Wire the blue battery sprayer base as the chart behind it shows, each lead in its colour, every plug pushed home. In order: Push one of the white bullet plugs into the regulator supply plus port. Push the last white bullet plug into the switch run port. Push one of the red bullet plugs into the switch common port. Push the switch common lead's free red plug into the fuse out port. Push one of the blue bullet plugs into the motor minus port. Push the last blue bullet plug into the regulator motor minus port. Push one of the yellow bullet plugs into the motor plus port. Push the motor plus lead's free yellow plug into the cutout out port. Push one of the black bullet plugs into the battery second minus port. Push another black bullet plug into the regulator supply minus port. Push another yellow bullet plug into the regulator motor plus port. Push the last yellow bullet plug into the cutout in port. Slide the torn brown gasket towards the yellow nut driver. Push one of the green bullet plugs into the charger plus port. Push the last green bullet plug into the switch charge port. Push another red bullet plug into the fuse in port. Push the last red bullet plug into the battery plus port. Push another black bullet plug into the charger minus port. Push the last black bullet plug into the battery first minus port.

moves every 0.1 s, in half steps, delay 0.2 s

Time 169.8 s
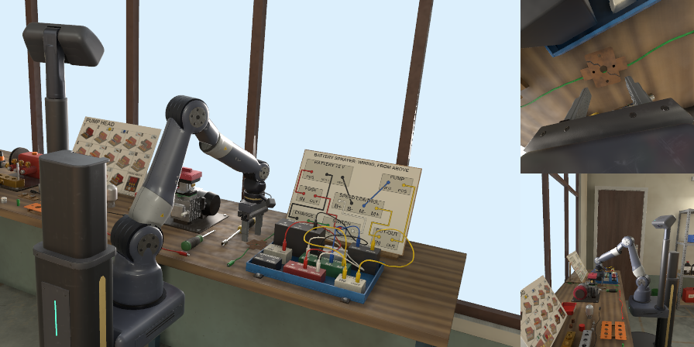C516 R502669644500600500446500416066e453561596

hold
R500498498
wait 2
R500500498
R500508498
R499514496
R499516496
R499516498
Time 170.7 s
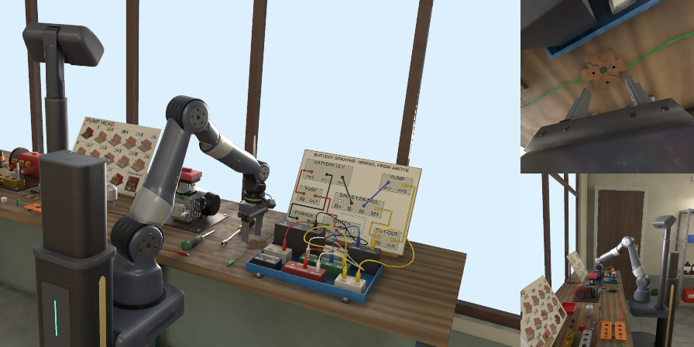C516 R502670643500600500446500416066e453561596

R500512500
R500508500
hold
hold
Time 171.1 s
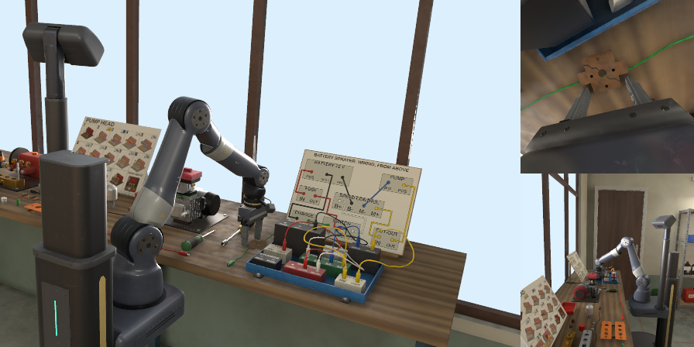C516 R502673643500600500446500416066e454562598

R498500500500500500497
R498500500500500500496
R500500498
R500500498500500500497
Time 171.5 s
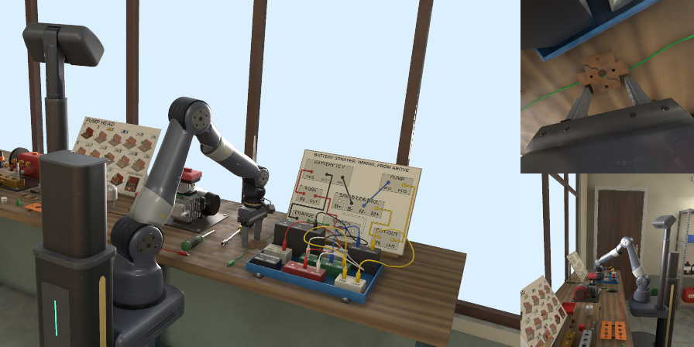C516 R502673643500600500446500416062e454562598

hold
R500498500500500500497
hold
R500500498500500500497
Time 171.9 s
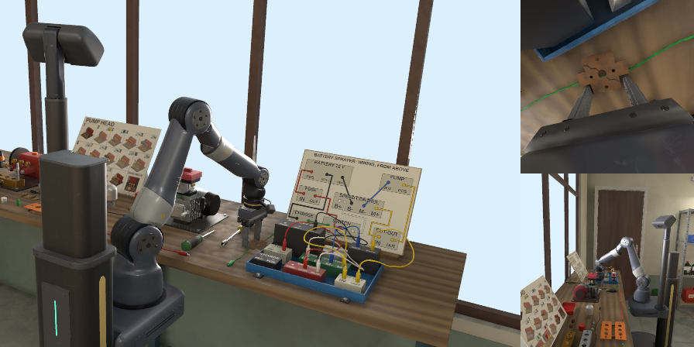C516 R502673643500600500446500416056e454562598

R499500498
R498498500500500500497
R500498500
R500500500500500500497
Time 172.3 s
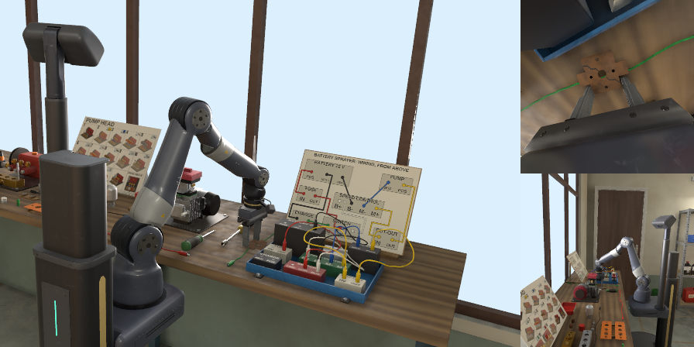C516 R502673643500600500446500416050e454562598

R500500498
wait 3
R500492500
R498488500
R496488501
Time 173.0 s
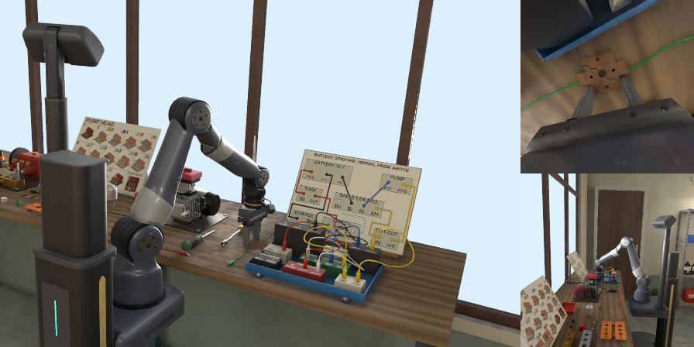C516 R502673643500600500446500416050e454562598

R490490506
R481492512
R474496514
R471500518
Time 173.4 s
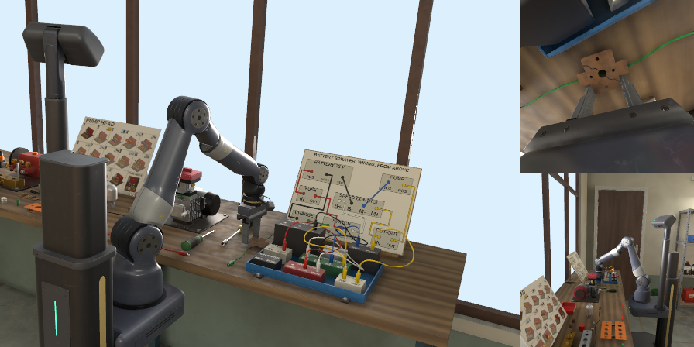C516 R501671644500600500446500416050e453562597

R471504518
R479510511
R488512505
R495510503
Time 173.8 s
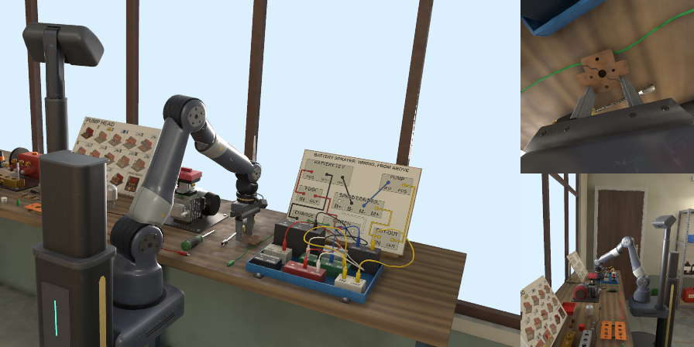C516 R495671648500600500446500416050e450561598

R498506501
hold
hold
R500500498500500500508
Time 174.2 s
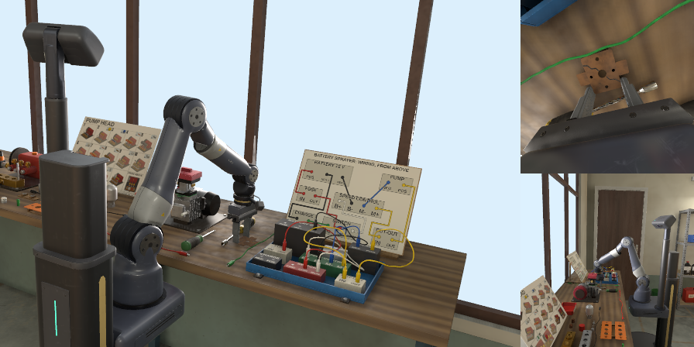C516 R493673649500600500446500416050e451562600

hold
hold
hold
hold
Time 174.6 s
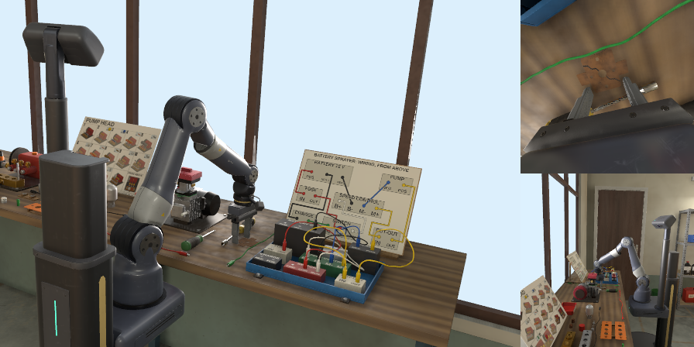C516 R493674649500600500446500416058e451562600

R498492500
R498482500
R500472500
R500468498
R500476498
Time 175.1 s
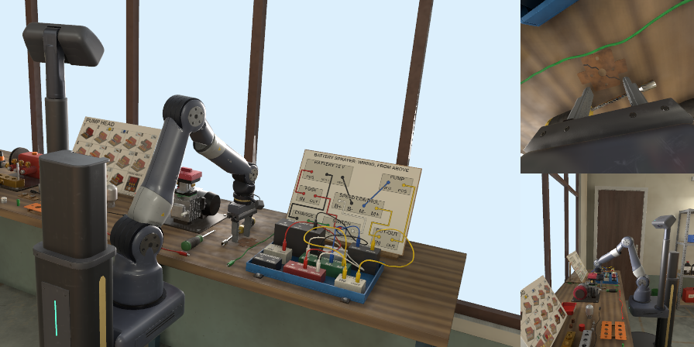C516 R493672649500600500446500416058e450561599

hold
hold
hold
hold
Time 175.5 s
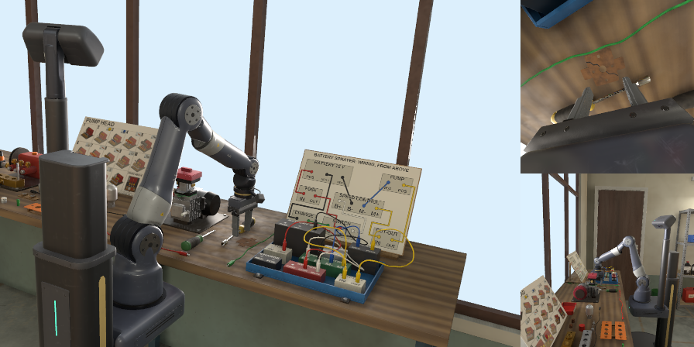C516 R493667649500600500446500416058e448560597

R500486498502496499467
R501468494503488497500
R500448475499470494500
R496436454496452493500
R493430435491442494500
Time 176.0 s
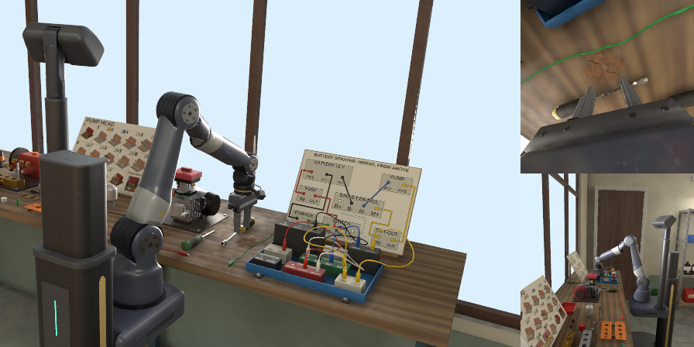C516 R494663648502600501453502412043e447559595

R490430422487440495500
R488434413484438496500
R486442410482440500500
R487452407478440505500
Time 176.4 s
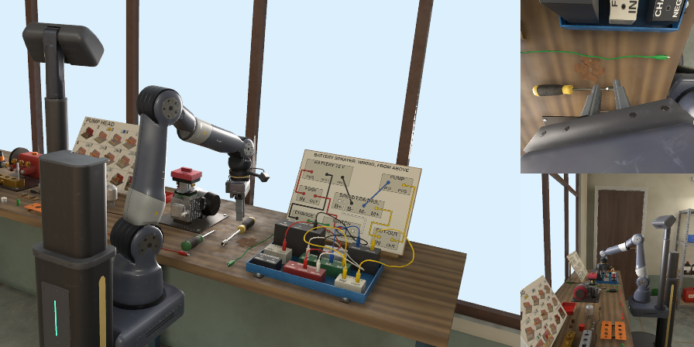C516 R492648633507600496494496400025e436554582

R487462408475440509500
R484480410471438518500
R487502417467440527500
R491530432464442541500
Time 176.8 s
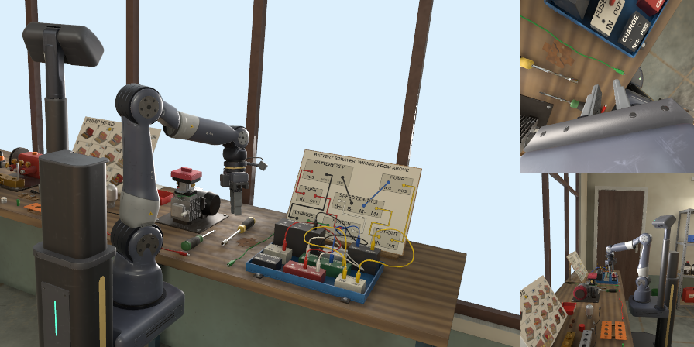C516 R489638613508598483540482410025e425553571

R493554449461446550500
R499578471462454557500
R500590490466466556500
R502590500471476545500
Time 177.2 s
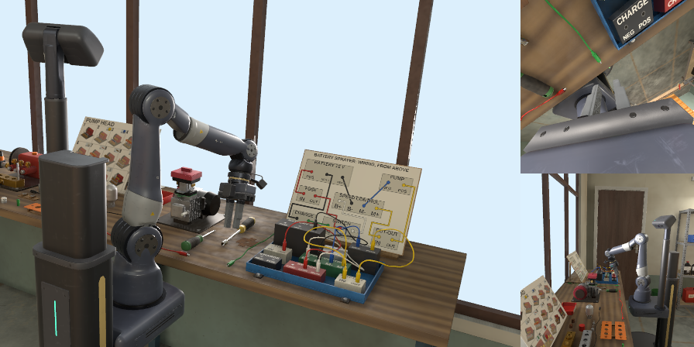C516 R487646599489590457579482442025e432553576

R503576507479486530500
R501554506487494520500
R501532502493498511500
R500516500
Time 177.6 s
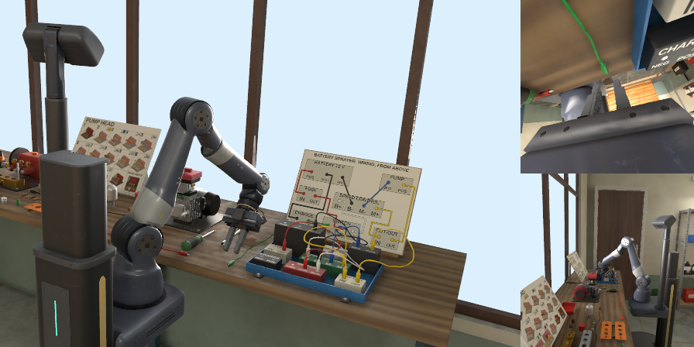C516 R487664600472573437591498458025e456562596

hold
hold
hold
R501508496
R502518492
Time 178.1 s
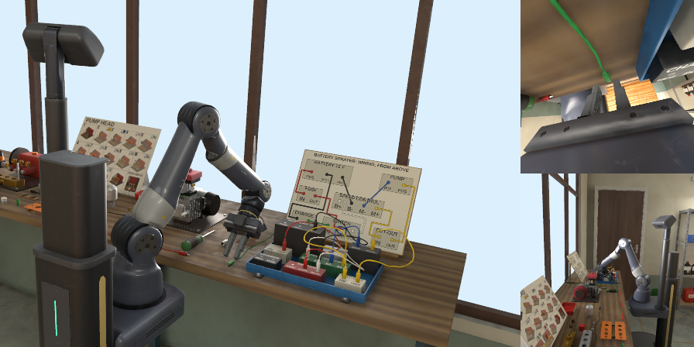C516 R487667600470571436591500458025e460565600

R503518495
R502512499
R500508500
R498508500
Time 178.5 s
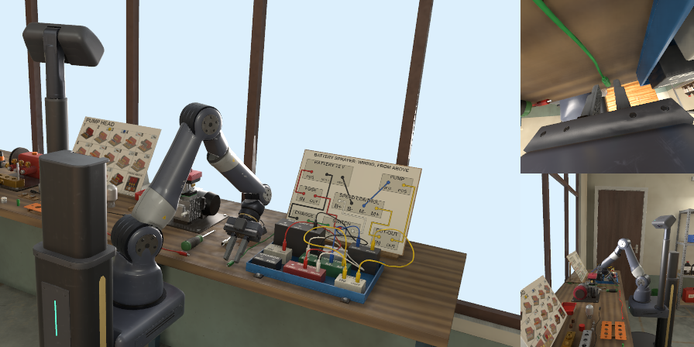C516 R488670599470571436591500458025e462566600

R498508500
R500506500
R500504498500500500475
hold
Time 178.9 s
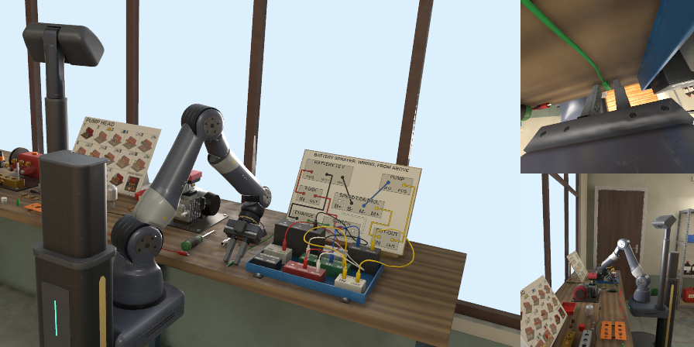C516 R488672599470571436591500458025e463567601

hold
hold
hold
hold
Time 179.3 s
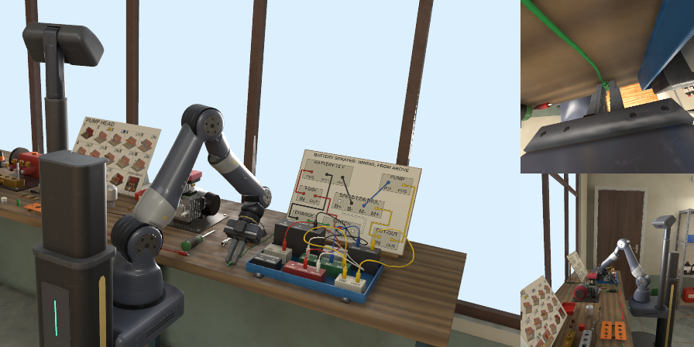C516 R488672599470570436591500458010e463567602

R500490498503500497500
R501470496508502492500
R501434496515502481500
R499404496521500472500
R491386496527498465500
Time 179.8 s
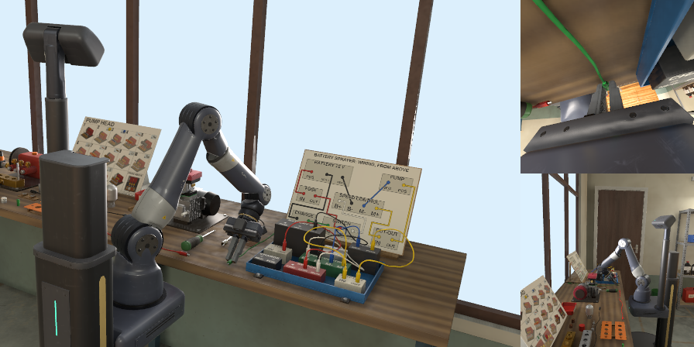C516 R488669599472573438590499457010e460565599

R484380498531496464500
R476378498533494463500
R471380499534492461500
R477378503534494461500
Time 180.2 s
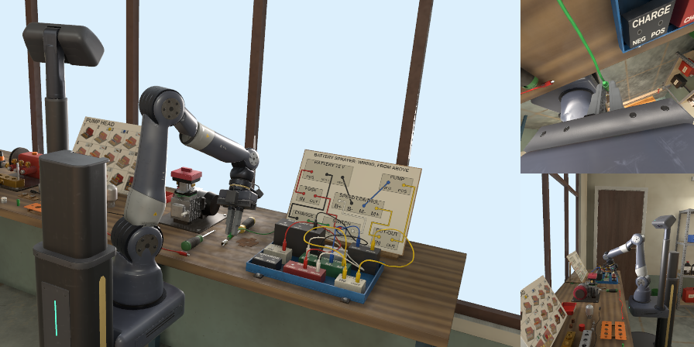C516 R486645599493589454589485457010e434553578

R493380503535496463500
R531400499537500474500
R567428495538504488500
R593478491539498501500
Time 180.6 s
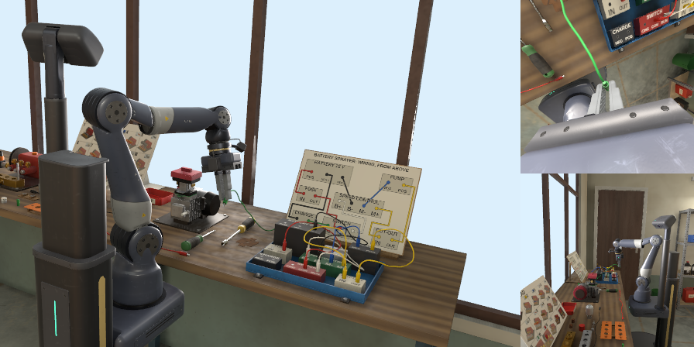C516 R482619599522596480584471455010e407556554

R604524487541488508500
R598554486544480504500
R581570486548478497500
R565582487550480487500
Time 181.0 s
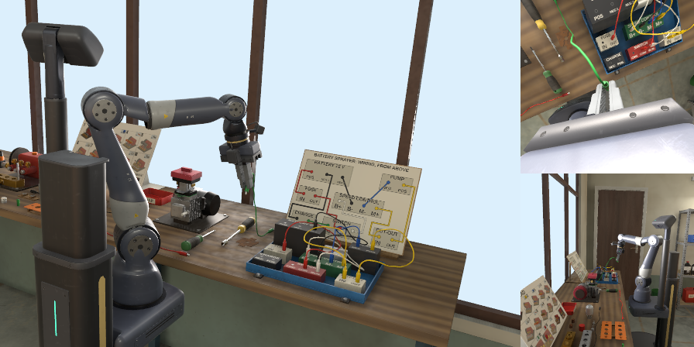C516 R499613597523597510585485450010e407555564

R550590487548486480500
R538598488542494479500
R529606490535500482500
R515600495525504491500
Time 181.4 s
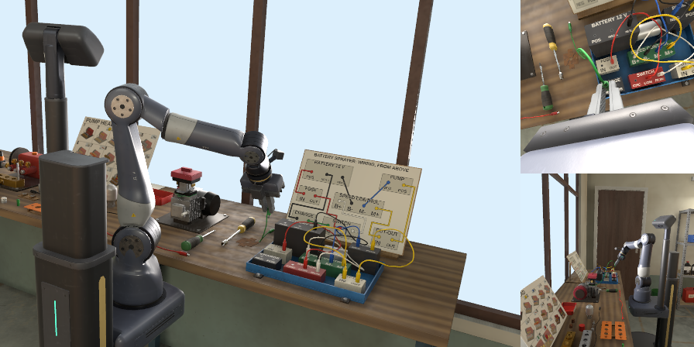C516 R515632594527582551592495460010e424553570

R506588499514504501500
R502564500507502506500
R500538500503502507500
R500516500
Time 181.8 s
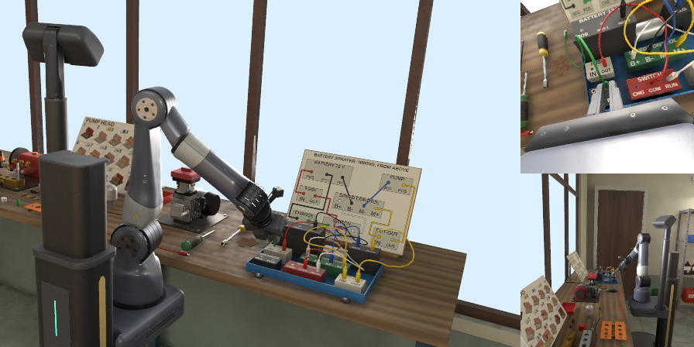C516 R519650593532571563591497458010e438554568

hold
hold
hold
hold
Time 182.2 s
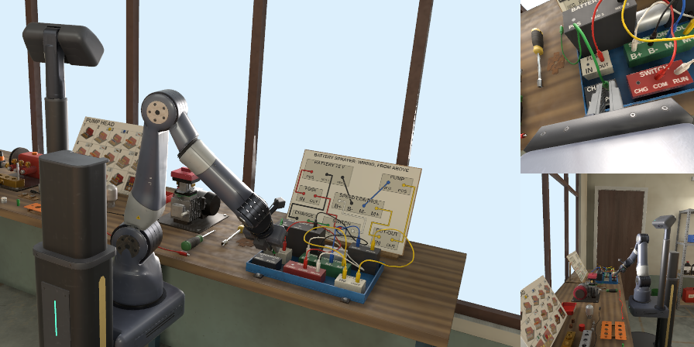C516 R519655593530571563590500457010e442554567

hold
R500508502
R500516502
R500518502
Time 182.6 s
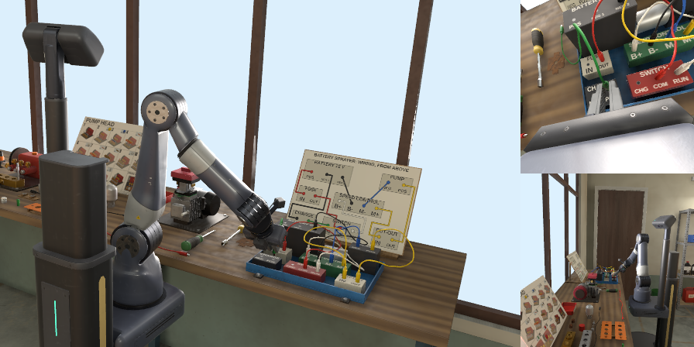C516 R519655593530571563590500457010e443555567

R498516500
R498518500
R500522500
R500522500
